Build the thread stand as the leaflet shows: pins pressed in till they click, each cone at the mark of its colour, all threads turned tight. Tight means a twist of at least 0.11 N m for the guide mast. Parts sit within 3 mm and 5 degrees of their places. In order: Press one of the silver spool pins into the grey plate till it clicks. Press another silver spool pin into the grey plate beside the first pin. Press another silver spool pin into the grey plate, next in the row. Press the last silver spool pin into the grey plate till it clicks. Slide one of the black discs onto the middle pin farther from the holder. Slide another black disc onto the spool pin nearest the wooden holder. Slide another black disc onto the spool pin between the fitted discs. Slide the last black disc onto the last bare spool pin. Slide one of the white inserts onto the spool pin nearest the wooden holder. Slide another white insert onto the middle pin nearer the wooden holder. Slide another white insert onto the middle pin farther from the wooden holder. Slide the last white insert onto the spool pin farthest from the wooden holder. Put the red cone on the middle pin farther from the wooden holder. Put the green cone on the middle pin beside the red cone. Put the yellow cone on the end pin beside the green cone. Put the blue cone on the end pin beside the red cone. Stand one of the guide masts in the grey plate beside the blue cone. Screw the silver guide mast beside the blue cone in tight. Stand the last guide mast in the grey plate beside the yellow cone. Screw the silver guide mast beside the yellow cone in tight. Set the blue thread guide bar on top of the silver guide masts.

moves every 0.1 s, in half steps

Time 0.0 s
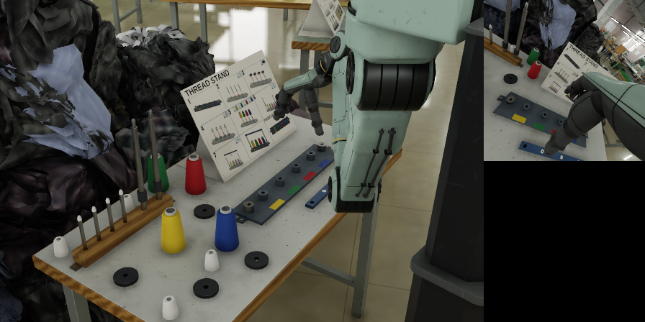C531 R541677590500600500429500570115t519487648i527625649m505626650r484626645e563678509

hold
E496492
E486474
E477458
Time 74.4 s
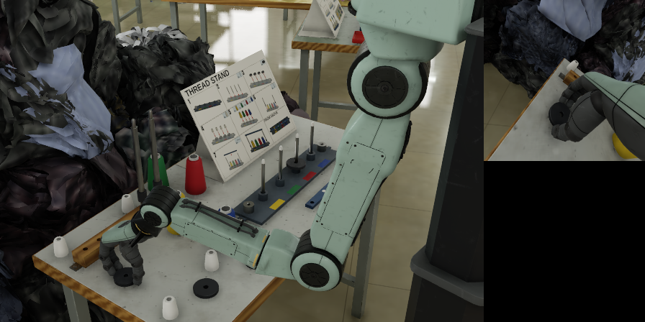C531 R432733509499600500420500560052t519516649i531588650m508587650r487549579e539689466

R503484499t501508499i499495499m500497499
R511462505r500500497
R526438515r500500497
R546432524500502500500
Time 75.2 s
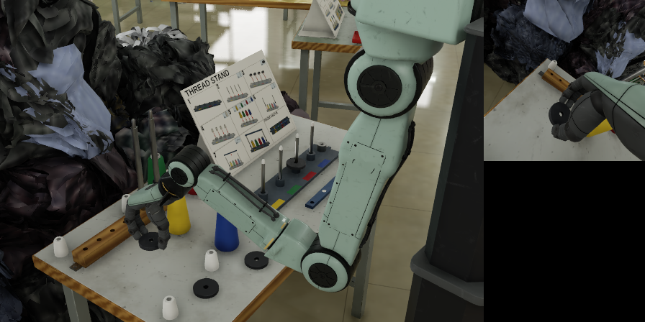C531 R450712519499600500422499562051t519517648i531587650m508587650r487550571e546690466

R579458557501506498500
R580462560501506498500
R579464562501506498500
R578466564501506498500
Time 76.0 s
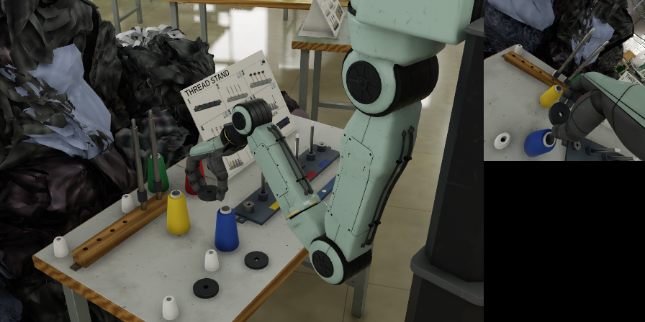C531 R482698544499600500427499568051t519517648i531587650m508587650r487551570e550690472

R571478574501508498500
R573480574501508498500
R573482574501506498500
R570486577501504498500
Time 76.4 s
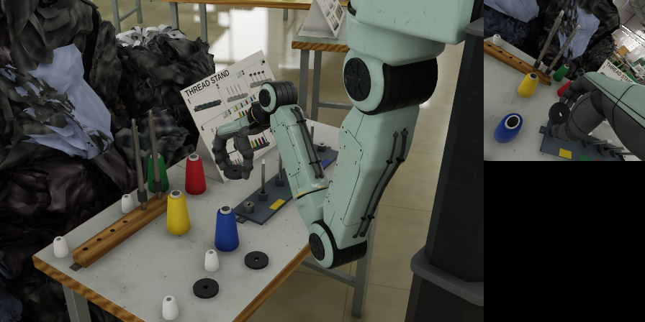C531 R500693562499600500431499572051t519517648i531587650m508587650r487551570e550689481

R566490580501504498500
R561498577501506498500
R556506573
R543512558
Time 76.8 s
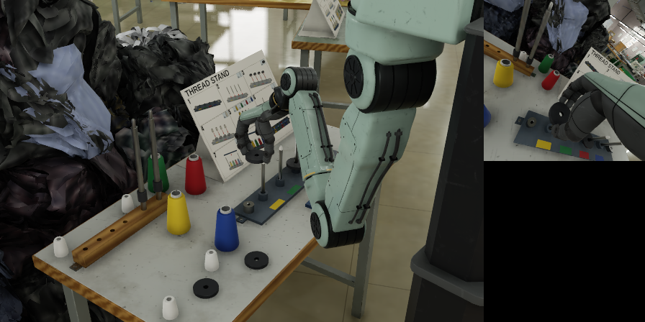C531 R514692579500600500433500574051t519517648i531587650m508587650r487551570e552686492

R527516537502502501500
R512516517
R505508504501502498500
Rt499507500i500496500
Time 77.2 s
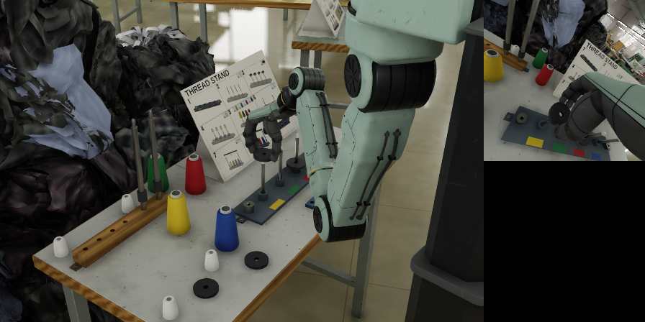C531 R518695585500600500434500575051t519517648i531587650m508587650r487551570e554685494

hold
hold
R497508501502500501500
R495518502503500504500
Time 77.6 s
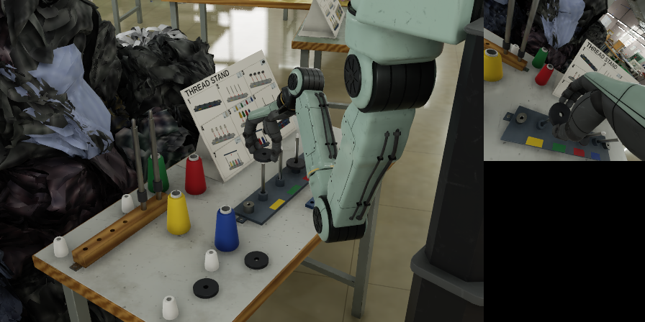C531 R517696585500600501434499575051t518517649i531587651m508587650r487551570e554685494

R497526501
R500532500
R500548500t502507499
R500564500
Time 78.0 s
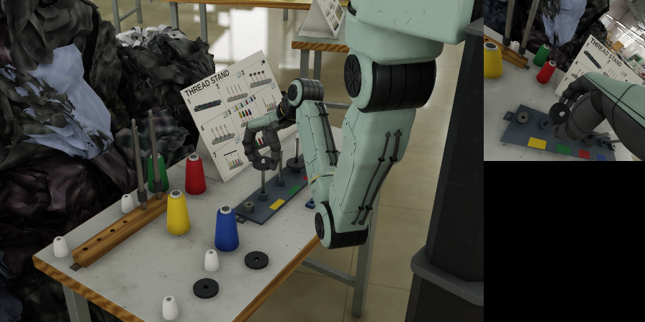C531 R517702585498600501434498575051t518517649i531587651m508587650r487551570e554687490

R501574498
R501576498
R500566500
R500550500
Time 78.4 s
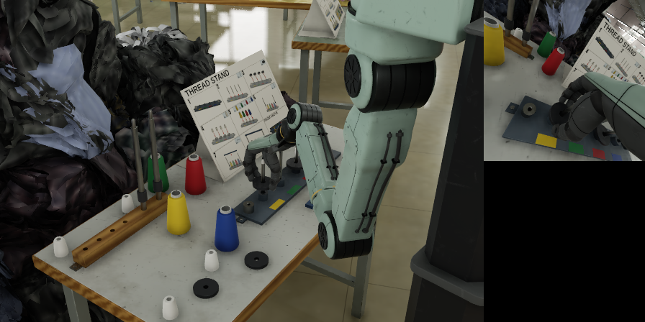C531 R517720585499600501434498575051t519517648i531587651m508587650r487551570e555688484

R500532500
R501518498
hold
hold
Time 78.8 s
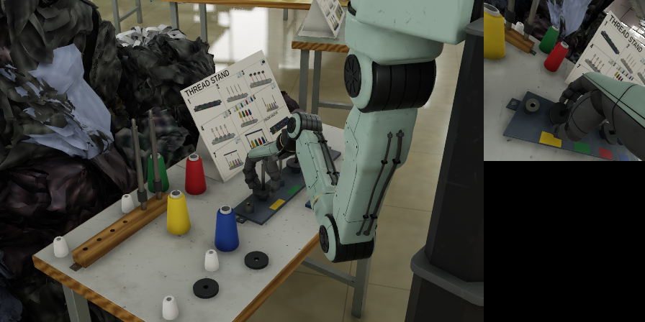C531 R517724585498600501434498575051t519517648i531587651m508587650r487551570e556689482

R500500500
hold
Rt500505500m500498500
R500498500t500502500i500499500m500499500
R500496500t500499500i500501500m500501500
R500494500
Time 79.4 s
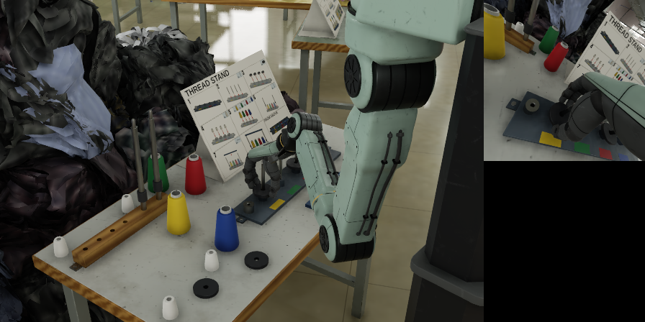C531 R517724585498600501434498575053t519516649i531588651m508588650r487551570e556689482

R500492500t500499500i500501500m500501500
R500482500i500501500m500501500
R498466499t500497500i500505500m500506500r500499503
R497444496500496500500t500494500i500510499m500509500r500499506
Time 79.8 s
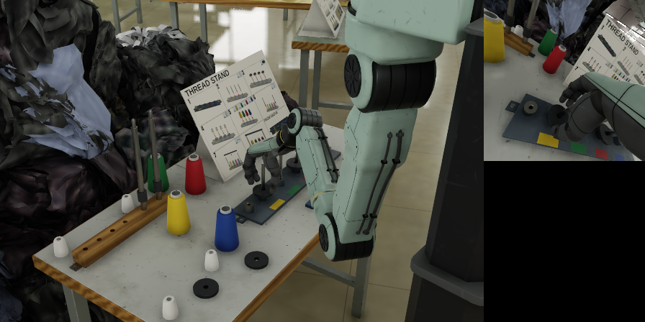C531 R517720585498600502434498575056t519515649i531590651m508590650r487550570e555688483

R495424491500490500500t500492500i500511499m500511500r500499507
R486420473498484499500t501495500r500499506
R473426454498478499500t501499500
R464444432498474499500t500502500r500499502
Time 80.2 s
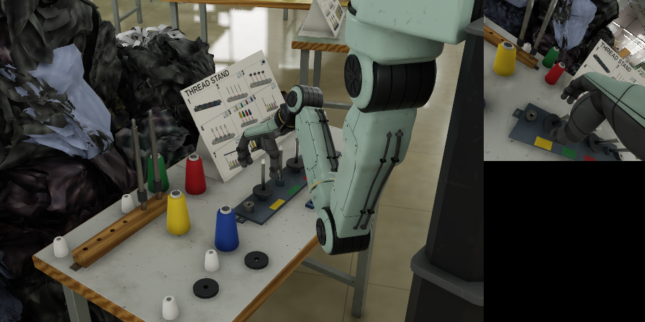C531 R514703579499600502426498567073t520509649i531601650m508601650r487549578e554687487

R457460418498470499500t500503500
R456478411498466499500t500502500
R456488411498464499500
R460498412497464501500
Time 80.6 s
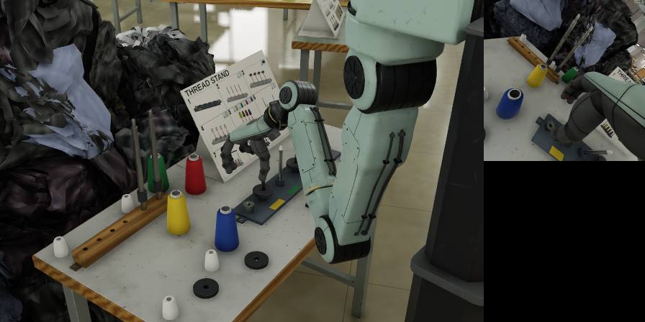C531 R504697560499600502412498547071t520511649i531601650m508601650r487548579e553689481

R461504415497464501500
R463508414496464498500
R462510416498464499500
R464514417497464501500
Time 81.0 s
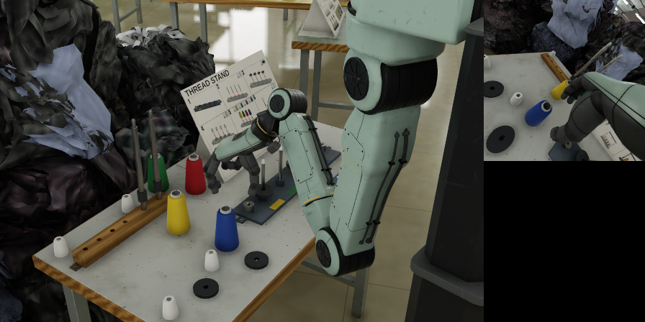C531 R496698542500600502402499522071t520511649i531601650m508601650r487548579e553690474

R465518415497464501500
R468522414498464499500
R468524414498466499500
R469530412497466501500
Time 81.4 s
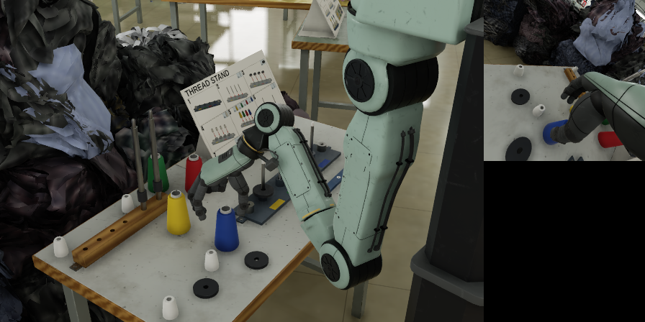C531 R489703524500600501400500496071t520511649i531601650m508601650r487548579e555691466

R468538409497466501500
R470546413497468501500
R473554417497470501500
R480562431497474501500
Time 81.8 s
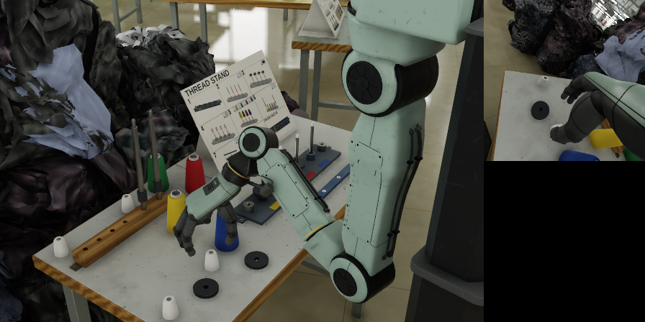C531 R482712505500600501404501472071t520511649i531601650m508601650r487548579e560692458

R485566448499478502500
R492556470499486502500
R498540486497492501500
R500522496
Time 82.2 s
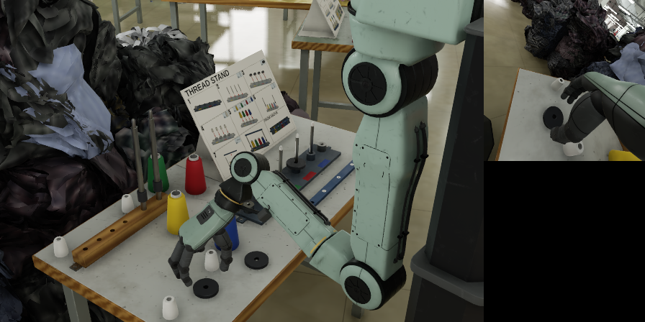C531 R480724497500600500408500460071t520511649i531601650m508601650r487548579e563691455

hold
hold
hold
R500512500
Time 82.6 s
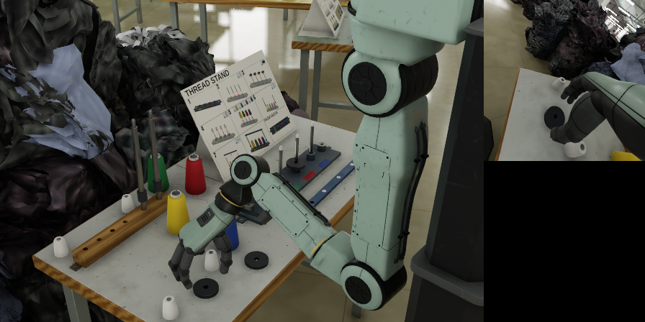C531 R480725497500600500408500460071t520511649i531601650m508601650r487548579e563691455

R497526501
R498534499
R500534500
R500528500
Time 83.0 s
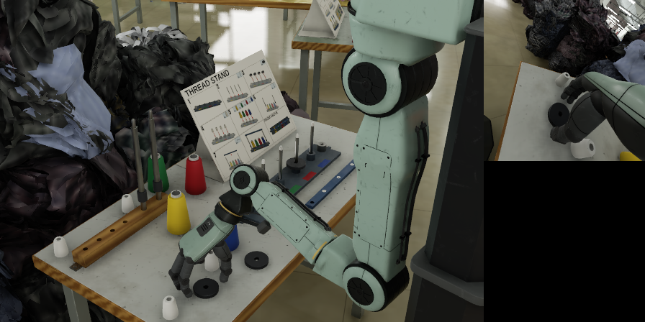C531 R480732497500600499408500460071t520511649i531601650m508601650r487548579e564691454

R500518500
hold
hold
Rt500504500i499496500m500497500
Rt500505500i499494500m500495500
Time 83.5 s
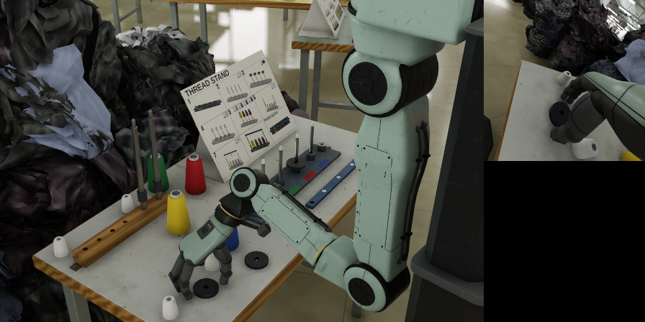C531 R480733497500600500408500460071t520511649i531601650m508601650r487548579e565691453

hold
Rt500505500i500495500m500495500
Rt500505500i500495500m500495500
R500506500500500500500t500505500
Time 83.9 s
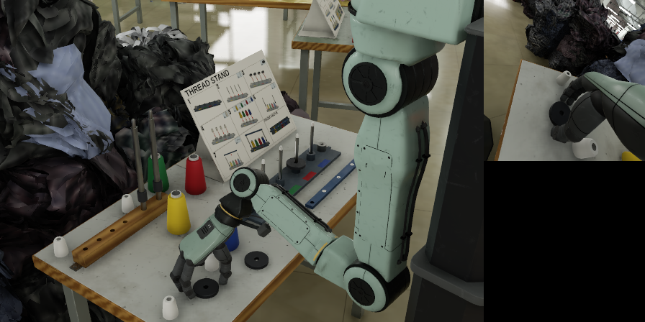C531 R480733497500600500408500460062t520514649i530594650m508595649r487548579e565691453

Rt500505500i500495500m500496500
Rt500505500m500496500
Rt500505500i500495500m500496500
Rt500506500i500495500m500496500
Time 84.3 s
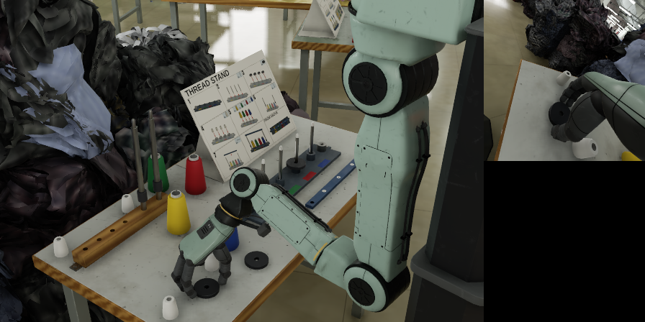C531 R480733497500600500408500460056t520515649i531591650m508590649r487548579e565691453

Rm500496500
Rt500506500i500495500m500496500
Rt500501500i500495500m500501500
Ri500495500
Rt500504500i500499500m500499500
R503506499t500508499i500497499m500496499r500501498
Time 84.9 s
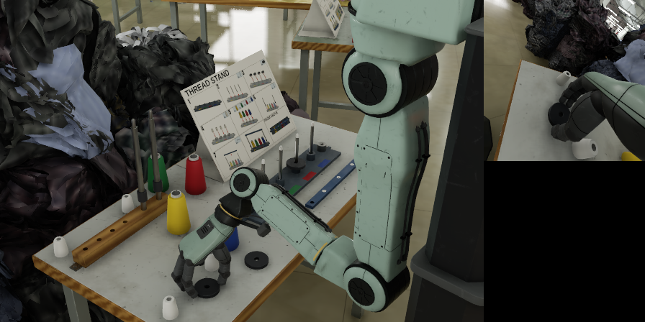C531 R480733497500600500408499460054t520515649i531588650m508589650r487548579e565691453

R503498499r500500496
R501484498t500508499
R500458500r500500497
R501432503500502500500i499497500r500500497
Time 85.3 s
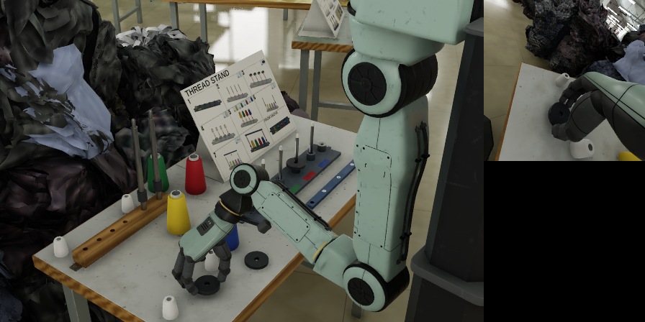C531 R480729497500600500408500460052t519517648i531588650m508588650r487548575e564691454

R507418514500508500500
R518416533500514500500t501507500r500501497
R529422551500520500500
R537432566499526497500
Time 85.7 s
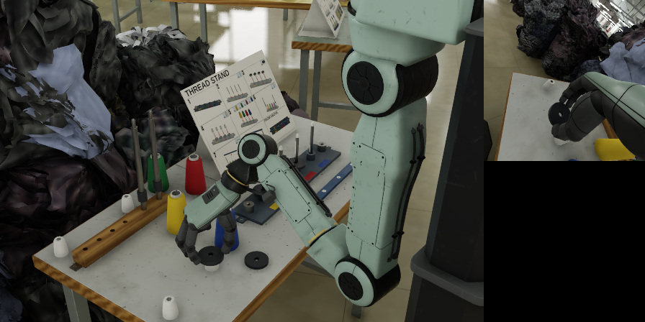C531 R484711503499600500405499470052t520517649i531588650m508588650r487549572e560692457

R543444578499528497500r500501499
R544452585501530498500
R545460588501532498500
R547466588501534498500
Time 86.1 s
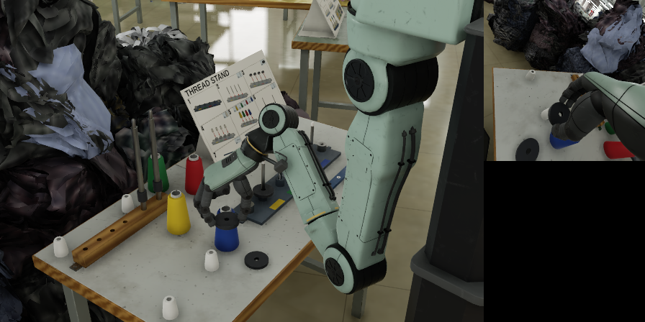C531 R493700521499600500400499492052t520517649i531588650m508588650r487550571e556691466

R547470588501536498500
R544474589501536498500
R544478589501536498500
R542482589501538498500
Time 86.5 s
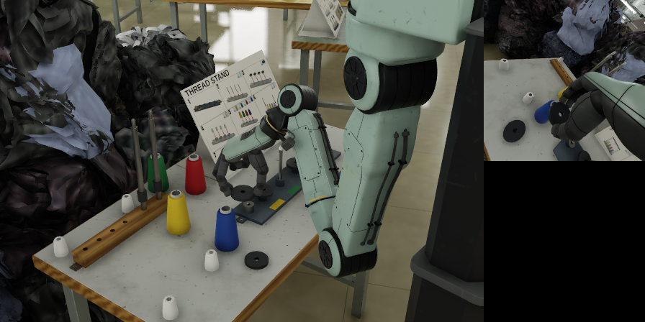C531 R503694540499600500402499519052t520517649i531588650m508588650r487550571e554690475

R542484589501538498500
R543486591501536498500
R542488593501536498500
R541490595501536498500
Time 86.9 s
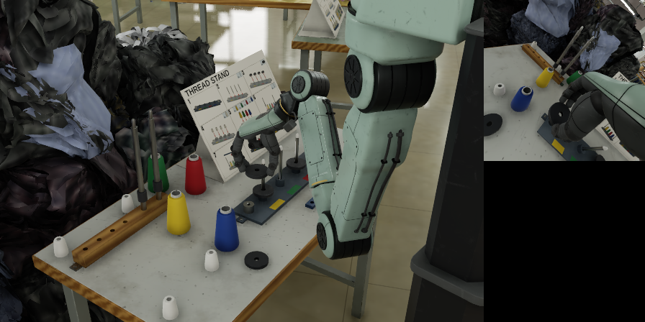C531 R512691560499600499411500545052t520517649i531588650m508588650r487550571e555688486

R543492596503536499500
R544496598503534499500
R544500598503532499500
R542504599503530499500
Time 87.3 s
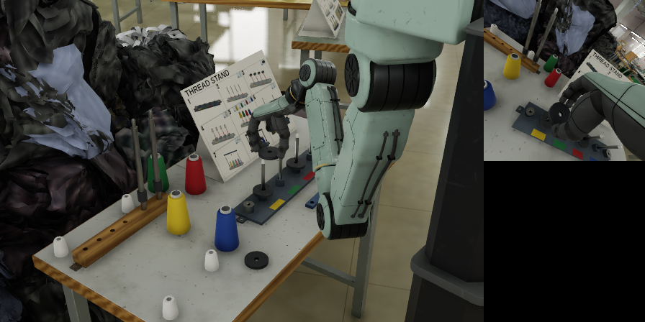C531 R522690581499600499425500566052t520517649i531588650m508588650r487550571e556684497

R539508596503526499500
R536514588503522499500
R529520569503518499500
R518522546503512499500
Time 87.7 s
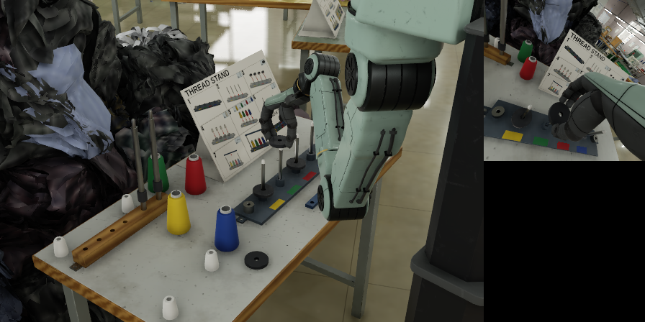C531 R529693600499600499437500578052t520517649i531588650m508588650r487550571e557680506

R509518524503506499500
hold
R502502501
hold
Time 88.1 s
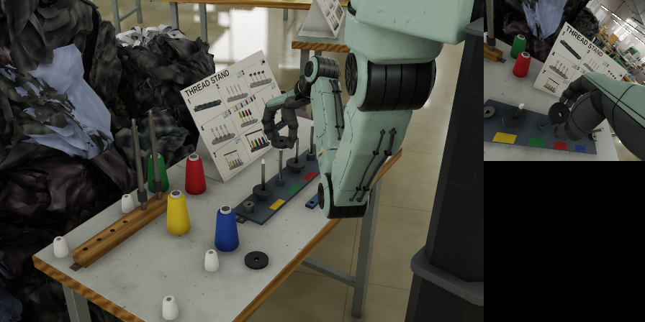C531 R531695603500600500439500579052t520517649i531588650m508588650r487550571e557679507

hold
R499508502502500501500
R498518504504500502500
R499524502
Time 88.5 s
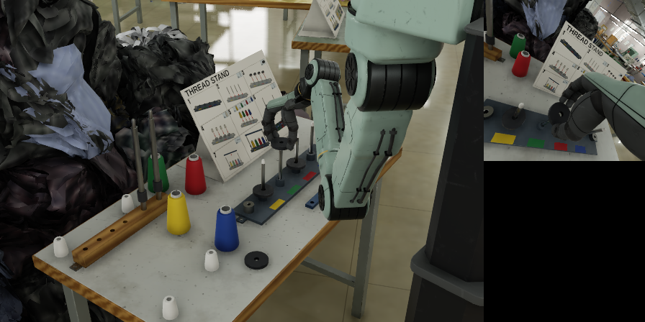C531 R530697603499600501439498579052t520517649i531588650m508588650r487550571e557680505

R500532500
R500550500
R500564500t499507499
R500574500
